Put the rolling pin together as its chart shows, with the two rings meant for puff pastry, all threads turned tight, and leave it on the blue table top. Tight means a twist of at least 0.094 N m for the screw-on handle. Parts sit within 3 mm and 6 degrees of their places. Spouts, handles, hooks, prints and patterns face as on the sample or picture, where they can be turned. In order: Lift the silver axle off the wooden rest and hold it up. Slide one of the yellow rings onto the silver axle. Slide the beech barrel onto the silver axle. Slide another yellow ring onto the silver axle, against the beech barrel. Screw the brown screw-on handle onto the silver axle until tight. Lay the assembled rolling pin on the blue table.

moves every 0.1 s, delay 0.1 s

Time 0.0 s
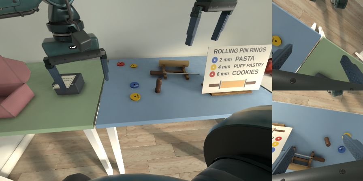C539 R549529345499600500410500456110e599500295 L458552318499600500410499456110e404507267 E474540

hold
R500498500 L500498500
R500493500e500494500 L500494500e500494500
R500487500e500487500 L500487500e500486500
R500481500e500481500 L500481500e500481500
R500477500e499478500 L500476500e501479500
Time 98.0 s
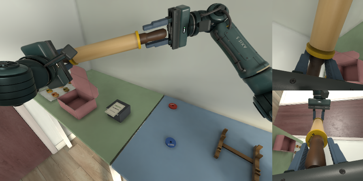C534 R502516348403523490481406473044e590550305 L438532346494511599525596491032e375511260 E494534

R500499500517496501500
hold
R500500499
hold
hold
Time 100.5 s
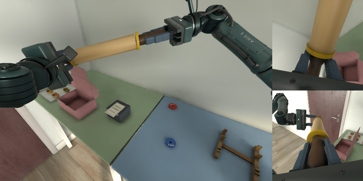C534 R502517349403523490488491599031e595542302 L438533346494511599525596491032e375512260 E494534

R500500499447513494500e506485494
R500500499447514494500
R500499500447514493500
R500499500447514493500
R500501500447514493500
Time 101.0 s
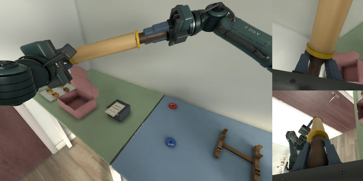C534 R502516348403523490512578561031e598534300 L438532346495511599525596491032e374511260 E494534

R500501500447514494500
R500500500447513493500
R500500500447513493500e502485495
R500500499447513493500
R500500499447513493500
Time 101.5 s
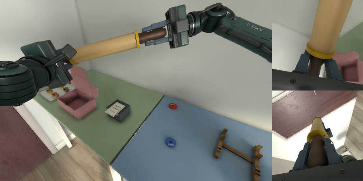C534 R502516349403522490524591466031e599529298 L438532346494511599526596491032e375512260 E494534

R500500499447513493500
R500500499446512493500e499483495
R500500499446512493500
R500500499447512493500
R500500499447512493500
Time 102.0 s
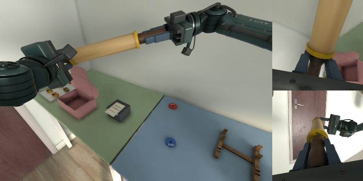C534 R502516349403522490514517402031e599521295 L438532346494511599526596491032e375511260 E494534

R500500499446513494500
R500499499447513494500
R500499500453511495500
R500500500463509496500
R500500500476506497500
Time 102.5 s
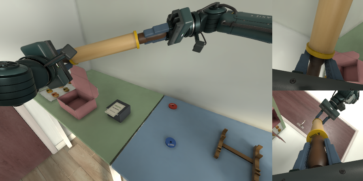C534 R502516348403522490492431428031e598515294 L438532346494511599526596491032e375511260 E494534

R500500500490503498500
hold
R500500500500501499500
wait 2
R501500500501501499513
hold
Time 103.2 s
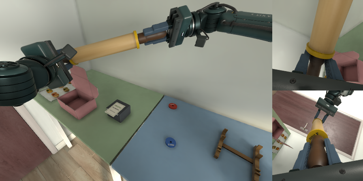C534 R502516348403522490489421439031e598514293 L438532346494511599526596491032e375511260 E494534

hold
R500500499500500500500
R500500499506499501500e500498499
R500500500516496502500
R500499500530493503500
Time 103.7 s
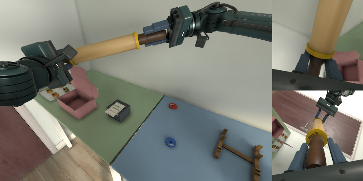C534 R502516349403523491488424437044e598513293 L438532346494511599525596491032e375511260 E494534

R500500499543490505500
R500500499551488506500
R500500500553488506500
R500499500554488506500
R500499499554487506500
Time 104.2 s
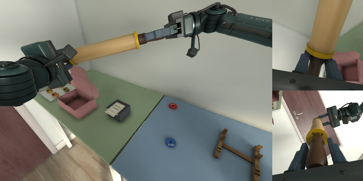C534 R502516349403522491507490401044e599519295 L438532346494511599525596491032e375511260 E494534

R500500499554487506500e500511504
R500500500554487507500
R500500499553487507500
R500500499553488506500
R500499499554488506500
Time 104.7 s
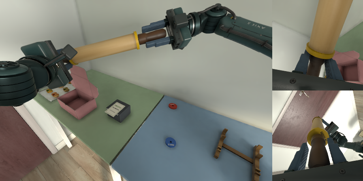C534 R502516349403521489523578441044e599527297 L438532346494511599525596491032e375511260 E494534

R500499499554487506500
R500500500553487506500e497510504
R500500500553488507500
R500500499554488507500
R500500499554487506500
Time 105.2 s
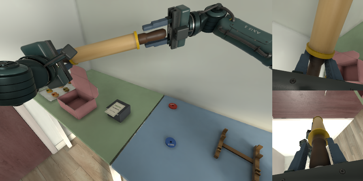C534 R502516349403521489516591538044e598533300 L438532346494511599525596491032e375511260 E494534

R500500499554487506500
R500500500553488506500e496510504
R500500500553488506500
R500500499554487506500
R500500499554487507500e496511503
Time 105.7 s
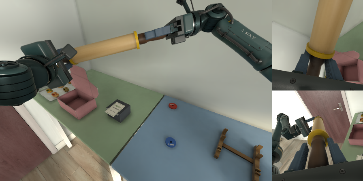C534 R502516348403523489493518598044e596539302 L438532346494511599525596491032e375511260 E494534

R500500500554487507500
R500500500553488506500
R500499500553488506500
R500500499554487506500
R500500500554487506500e494509503
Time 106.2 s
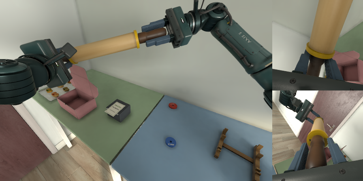C534 R502515348403523489476428565044e593545304 L438531346494511599525596491032e375511260 E494534

R500500500554488506500
R500499499554488506500
R500500499548489505500
R500499499537491504500
R500500500523494503500
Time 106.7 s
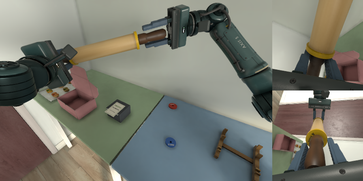C534 R502516349403523491480406472044e589551306 L438532346494511599525596491032e375511260 E494534

R500500500510497501500
hold
R500499499
R500500499500500500500
R500500499500500500493
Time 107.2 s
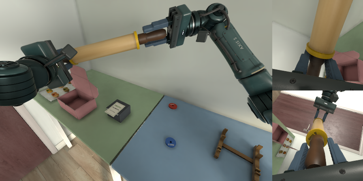C534 R502516349403523490484414452044e588552306 L438532346494511599525596491032e375511260 E494534

hold
R500499500500500500493
hold
R500499499500500500493
R500500499
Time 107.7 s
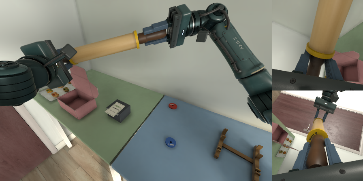C534 R502516349403523490484414452032e588552306 L438532346494511599525596491032e375511260 E494534

R500500499500500500493
hold
R500500499495502500500
R500500499485504499500
R500499500471507497500e507491497
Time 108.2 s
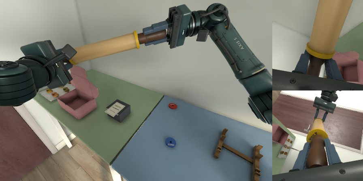C534 R502516348403523490483411457031e588552306 L438532346495511599525596491032e375511260 E494534

R500499500459510495500
R500499500452512494500
R500500500450513494500
R500500500449513494500
R500501500449513494500
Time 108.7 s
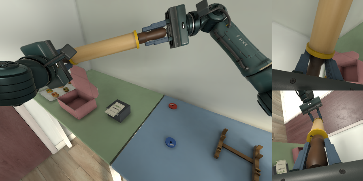C534 R502516349403522490475410537031e591547305 L438532346494511599526596491032e375512260 E494534

R500500499449513493500
R500500499450513493500
R500500499450512493500e507485495 Le500500500
R500500499449512494500
R500500499449512494500
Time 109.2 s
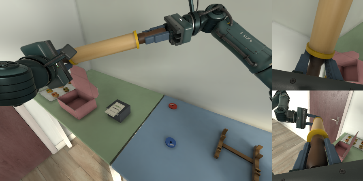C534 R502516349403523490485481597031e595542303 L438532346494511599526596491032e375511260 E494534

R500500500449512493500
R500500500449512493500
R500500499449513493500
R500500499449513494500e504486496
R500499500449513494500
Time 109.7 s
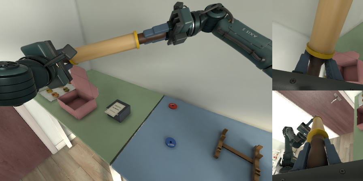C534 R502516348403523489508569572031e597536301 L438532346494511599525596491032e375511260 E494534

R500500500449513494500
R500500500450513493500
R500500500455511494500
R500500499463509495500
R500500499469508495500
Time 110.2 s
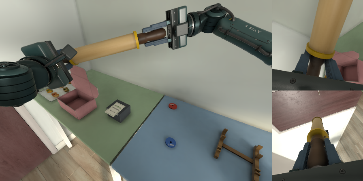C534 R502516349403522489523597490031e598531299 L438532346494511599526596491032e375511260 E494534

R500500499471507495500e501489496
R500500499471507496500
R500500500471507496500
R500500500472506496500
R500500500472506496500
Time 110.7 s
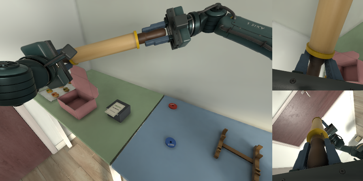C534 R502516349403522490523575438031e599527297 L438532346494511599526596491032e375511260 E494534

R500500499472507496500
R500500499471507496500
R500500499471507496500
R500500499472506496500
R500500499472506496500e499489496
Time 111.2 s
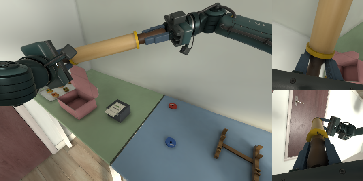C534 R502516349403522490517532407031e599523296 L438532346494511599525596491032e375511260 E494534

R500500499471507496500
R500499499471507496500
R500500499472507496500
R500500500472507496500
R500500500472507496500
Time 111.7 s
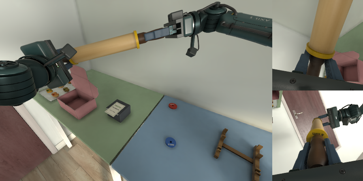C534 R502516348403522490505479402031e599519295 L438532346494511599525596491032e375511260 E494534

R500500500472507497500
R500500500472507497500
R501500500478506497500
R500499500489503498500
hold
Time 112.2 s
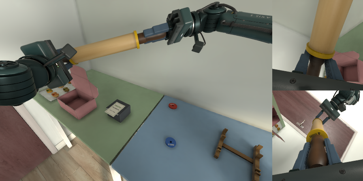C534 R502516349403522490494437422031e598515294 L438532346495511599525596491032e375511260 E494534

hold
hold
R501500499500501500512
hold
hold
hold
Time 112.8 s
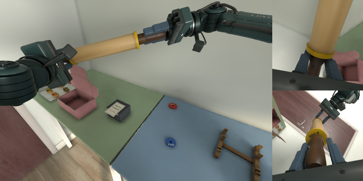C534 R502516349403522490493437423043e598515293 L438532346494511599525596491032e375511260 E494534

R500500500506498500500
R500500500517496501500
R500500499530493503500
R500500499543490505500
R500500500551488506500e502511504
